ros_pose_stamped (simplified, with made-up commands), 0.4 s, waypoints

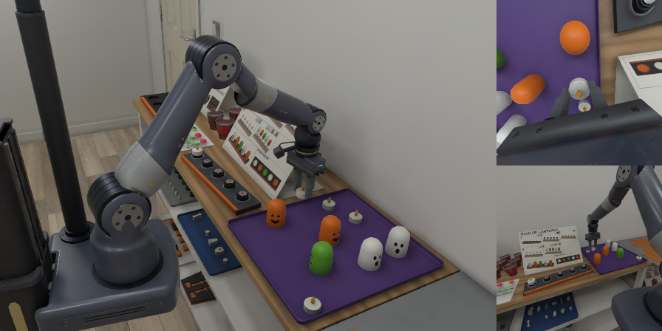R 561 139 94, 1 -1 -100, -33 95 -1, 37. Base. Camera 108 -792 738, 26 84 -48, 96 -28 2
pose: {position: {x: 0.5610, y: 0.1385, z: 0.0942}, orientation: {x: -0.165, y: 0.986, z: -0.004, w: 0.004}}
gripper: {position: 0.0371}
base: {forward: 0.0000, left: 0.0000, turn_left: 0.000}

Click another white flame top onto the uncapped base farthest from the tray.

pose: {position: {x: 0.4713, y: 0.2768, z: 0.0964}, orientation: {x: -0.148, y: 0.989, z: 0.000, w: 0.003}}
gripper: {position: 0.0281}
base: {forward: 0.0000, left: -0.0001, turn_left: 0.000}
